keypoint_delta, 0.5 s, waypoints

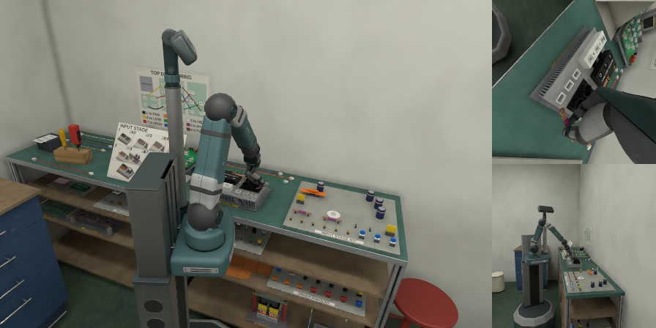R 106 747 1260, 67 74 4, -57 47 67, 1, tips 15 36 125, 16 57 126, 7 45 62. Base. Camera 867, 2 45 89, 100 -4 0

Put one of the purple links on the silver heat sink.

R385507538494499554493496540t501509497i501491497m500500500 B500500500
